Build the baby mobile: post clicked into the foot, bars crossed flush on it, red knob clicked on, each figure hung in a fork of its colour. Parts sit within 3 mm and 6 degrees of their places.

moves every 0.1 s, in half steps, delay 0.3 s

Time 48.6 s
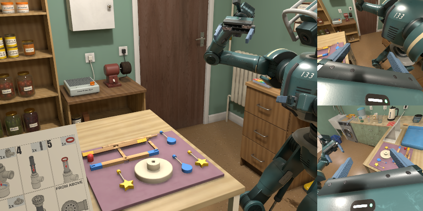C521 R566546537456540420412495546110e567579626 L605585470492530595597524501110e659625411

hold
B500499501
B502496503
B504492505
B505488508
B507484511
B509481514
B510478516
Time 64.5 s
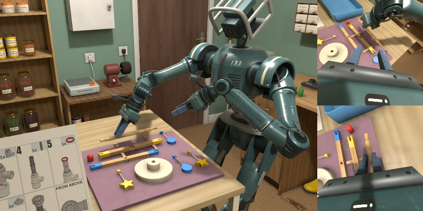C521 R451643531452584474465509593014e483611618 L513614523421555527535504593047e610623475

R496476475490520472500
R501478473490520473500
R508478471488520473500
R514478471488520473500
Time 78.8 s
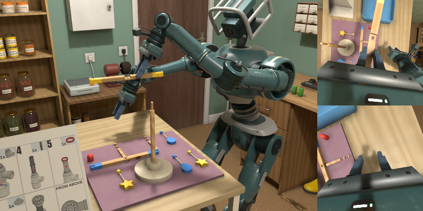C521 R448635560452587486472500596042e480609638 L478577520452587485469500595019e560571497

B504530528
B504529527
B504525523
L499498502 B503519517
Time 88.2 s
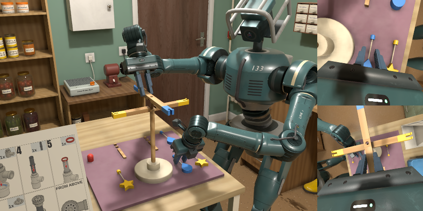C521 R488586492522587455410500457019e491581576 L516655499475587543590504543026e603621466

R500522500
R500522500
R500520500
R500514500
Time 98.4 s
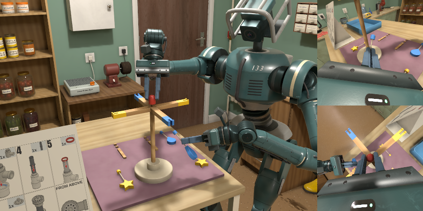C521 R491587482496582443400500507023e492584575 L518625484404523518526537589002e639641469

R499522496
R499528496
R499532496
R499534496
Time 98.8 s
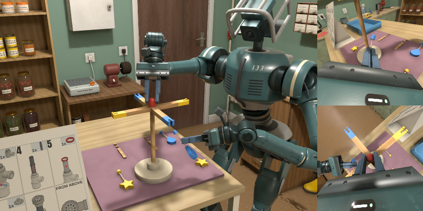C521 R492588482495581442400499507023e491585575 L518625484404523518526537589002e639641469

R499536496
hold
hold
hold
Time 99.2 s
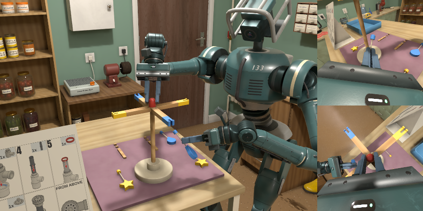C521 R492589482495581441400499508023e491586576 L518625484404523518526537589002e639641469

R499520497
R499508497
R500502500
R500498500 L500500500
hold
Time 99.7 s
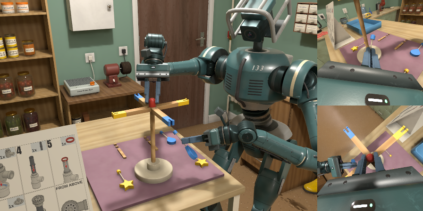C521 R491589482496581442400500507023e491586576 L518625484404523518526537589002e639641469

hold
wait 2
R500500500500500500524
hold
hold
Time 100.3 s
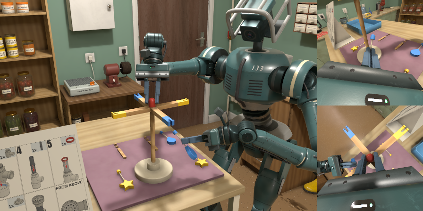C521 R491589482496582443400500507023e491585575 L518625484404523518526537589002e639641469

hold
hold
hold
R502500501 L501498498
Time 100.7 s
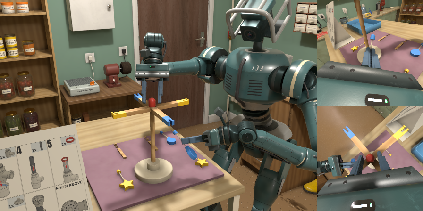C521 R491589482496582443400500507047e491585575 L518625484404523518526537589002e639641469

R501490504 L501492490503498505500
R501480511 L503482478505494510500
R504470525 L506470462510488516500
R510468541499498502479 L510460451512484521500
R518480559499494502500 L514458444515482526500
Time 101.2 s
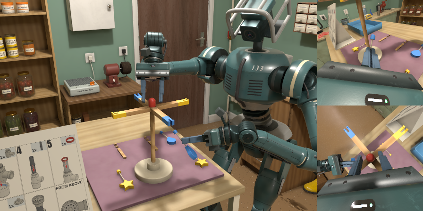C521 R492587483496582443400500507047e491584576 L518623482403519516522536591002e640641470

R528504575500492500500 L518458441516482527500
R531528584501490498500 L519454437517480525500
R530548588503486499500 L516450432517478525500
R525564582503482497500 L505446428515478526500
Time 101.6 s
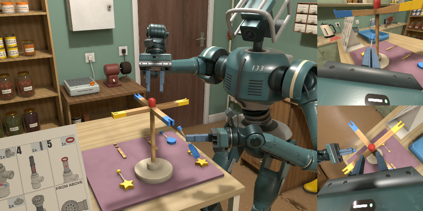C521 R496583495497582442400499504025e488585584 L521614470400501505505528596002e644643472

R521576576504480495500 L493446426512478527500
R515584570504478493500 L479454436508478528500
R509588568506476494500 L470470450506476527500
R505588567508476496500 L466486468504474527500
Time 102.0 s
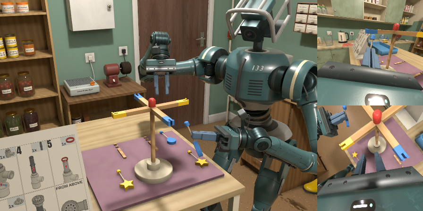C521 R501595513505582444400501492026e484596601 L522603454402482488485516598002e640648477

R503588568507478498500 L466500482502474526500
R500586570506480500500 L467508491502474526500
R499584571506482500500 L467512498503474524500
R499582571504484501500 L470510509502478520500
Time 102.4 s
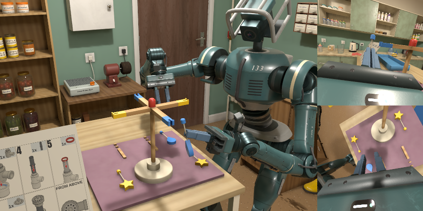C521 R503615528517585449403504475026e486606620 L516599446412463470465508593002e624654489

R498582569502484501500 L475504517501484515500
R499580565502484501500 L483498520501492509500
R498574558502486501500 L489496515
R498556544502490501500 L493496508
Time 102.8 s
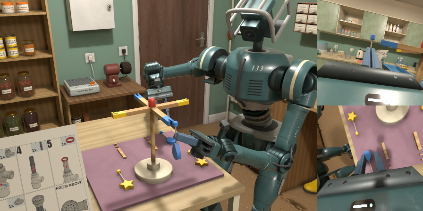C521 R502633544522586454407504462026e492607640 L509600447425451456449501586002e611657504

R499536527502492501500 L497498503500500500500
R499518515 L500500500
hold
hold
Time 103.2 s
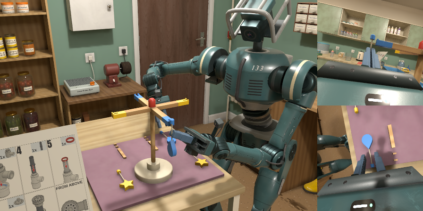C521 R502645553526587457411504455026e497605650 L508600449426450455448500586002e608657507

hold
hold
R504510493500502500500 L502498501
R508522488 L503496503
R510532482500502500500 L502496507497498501500
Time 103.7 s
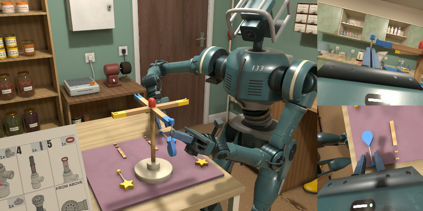C521 R502646554526587458411504454026e497604652 L508600449426450455448499586002e608657508

R511536480 L498494512
R509528484498502499500 L496496513
R505516491 L495498515
L495500515
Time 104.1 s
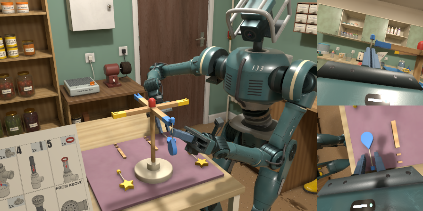C521 R504652551525587457411504455026e497608649 L508599451427449455447500585002e608657509

R501502498 L492500516
L493500515
L494502511
L496504505
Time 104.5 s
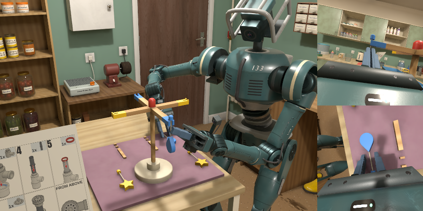C521 R505655549525586457410504456026e497610648 L507599454427449455447500585002e607657512

L497508501e508502488
L500508500e511502487
Le506502494
L500502500
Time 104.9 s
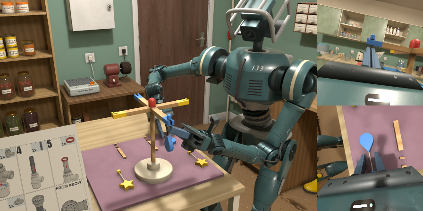C521 R505655549525586456410504456026e497610648 L506599456427449455447500585002e607657512

hold
hold
R500500500500500500474 L500500500500500500524
hold
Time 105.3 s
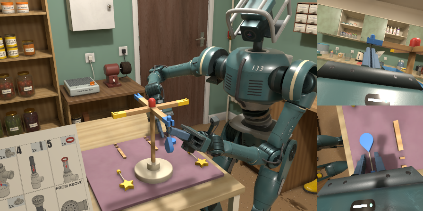C521 R505655549525586457410504456026e497610648 L506600455427449455447500585002e607657511

hold
hold
hold
hold
R500494500502500501500 L505502504
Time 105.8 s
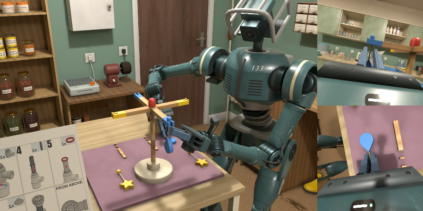C521 R505655549525586457410504456003e497610648 L506600455427449455447500585022e607657511

R499484497 L514504509
R499482496501500503500 L516502509
L507500504500502500500
L501500503e508500488
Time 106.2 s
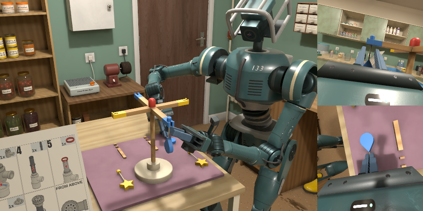C521 R505654549525587457410504456002e496610647 L507601456427449455447500585026e609658513

Le510500482
Le509500480
L500500500498500499500e510498476
Le515496467
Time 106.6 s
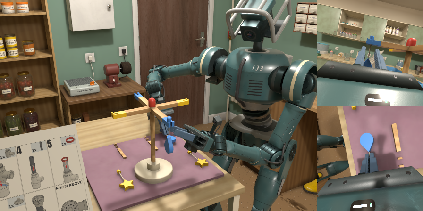C521 R505652549524587457410504456002e496609647 L508601457426449455448500586026e610658512

L500498500e519494456
Le522490446
Le523484436
Le524478428
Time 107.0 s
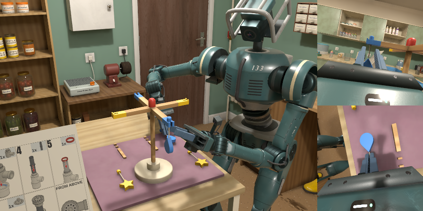C521 R505652549524587457410504456002e496609647 L508601457426449456448501585026e613658507

Le522470427
R500498500 Le519464429
Le514458431
Le511454434
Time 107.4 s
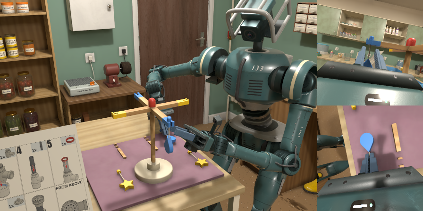C521 R505652549524587457410504456002e496609647 L508601457426449455448501585026e619653489

Le508450437
Le505446441
L499498497e501444446
Le497442453
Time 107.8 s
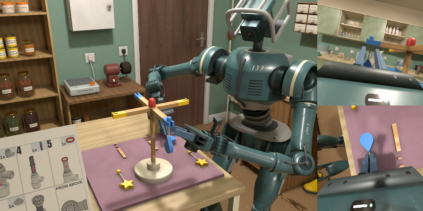C521 R505652549524587457410504456002e496609647 L508601457426449456448500586026e622643475

L500500500e496440456
L500500500500498500500e492438461
Le488438466
Le487436470
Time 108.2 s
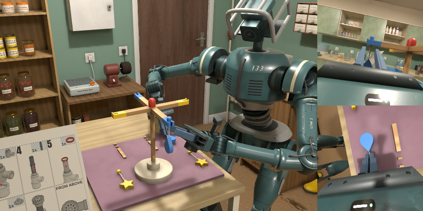C521 R505652549524587457410504456002e496609647 L508601457426449456448500586026e622630464

Le485436474
Le482436479
R498490493501498503500 L506502506499502497500e491444482
R493468477504496512500 L522508524499506491500e516466484
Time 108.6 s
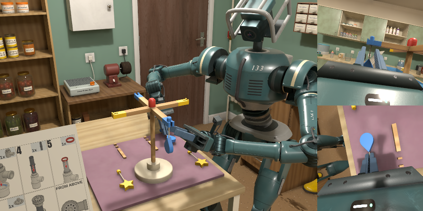C521 R505652549524587457410504456002e496609647 L508601457427449455448500585026e620620459

R487450462508494520500 L532516538497510484500e537484485
R485446451510492527500 L533522547495516477500e545484485
R482450446511490531500 L527526551492520474500
R481456449513490532500 L525526551490522472500
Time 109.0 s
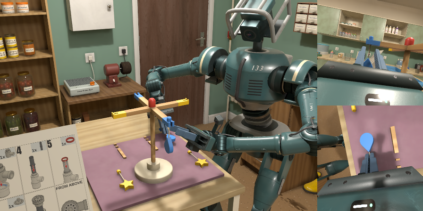C521 R504647546520589460411499454002e493611639 L511602460423452458450503587026e621608454

R480464458513488532500 L522528547491522470500
R482470465510486533500 L522530543494522468500
R482474473510484533500 L519530538494522468500
R482480479509484530500 L516532535494520468500
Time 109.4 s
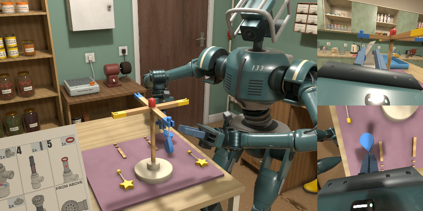C521 R500638536504595468416486448002e488612623 L517607470411465471463516592026e629605451

R480484483509484530500 L513534532493520470500
R481486487508482532500e492468479 L511534529493522470500
R480488491506482532500e493464489 L508534528493524470500
R481490494507482530500e494472492 L507534530492524472500
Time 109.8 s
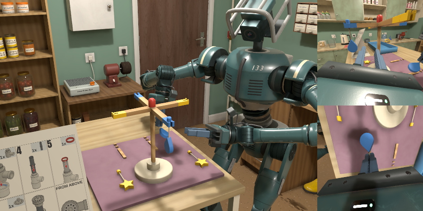C521 R496632529482595475429470436002e486607608 L522615479401489489486528595026e638597449

R480490496507482530500 L505534529490524472500
R480488498507482530500 L506532527490524472500
R479486499509480530500 L508528528490524473500
R477484499510480528500 L508528528488524473500
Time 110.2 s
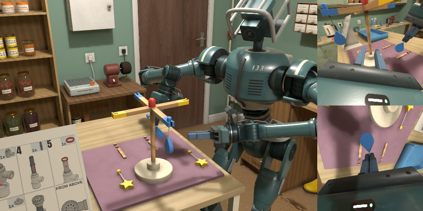C521 R491629527463590477447460425002e484600606 L523622486401511507510534594026e640589449

R477484499510482528500 L508528526489524471500
R477480499510482528500 L509528524490524472500
R480476498512480527500 L510526520490522472500
R478474497514480528500 L511526518489522471500
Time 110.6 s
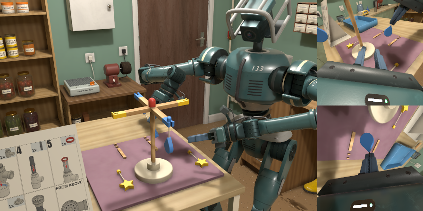C521 R487626526447582476469455416002e484597605 L525629492408532523534537586026e636577450

R478472495516480527500e499468497 L510526516489522471500
R480470496517482525500e496456499 L510526514491522470500
R481468494517482525500 L513524513491522470500
R481468494520480523500 L513524513491522470500
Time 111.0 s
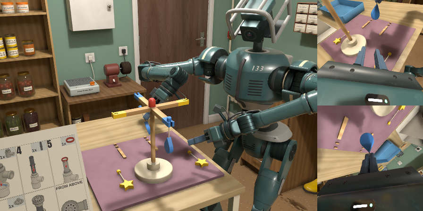C521 R482621526434571475491460409002e483592605 L527635496422553534556533576026e627563454

R484466492520480523500 L511522512490522472500
R486468491520480521500 L513524511490522472500
R487468489520480521500 L514522509490522472500
R487468489520480521500 L512520508490520472500e454488523
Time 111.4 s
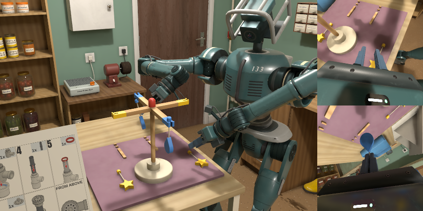C521 R478614525427563474509471405002e483587605 L530640499440569541572525564026e620555459

R489470488519482519500 L510518508492516474500e464500513
R496472482515484513500 L507514504496512482500
R503478478511490510500 L506508502497508491500
R506484481
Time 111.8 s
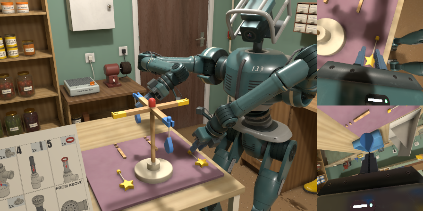C521 R475606522421554471529492405002e484580604 L533645501467584543587510549026e608551465

R507490485501498503500
L500500500501500498500
hold
R500500500 L499502502500500500500
